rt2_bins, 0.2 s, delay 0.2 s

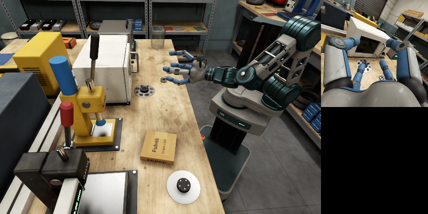R 325 -263 212, 26 -96 -7, -93 -23 -30, 81, tips 0 -64 158, 57 0 163, 0 36 163, -57 0 163. Camera 925 160 631, -57 -46 -68, -65 76 3

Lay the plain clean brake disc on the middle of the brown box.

0 135 136 125 133 127 131 171 128 128 128 126 128 127 128 120 124 130 128 127
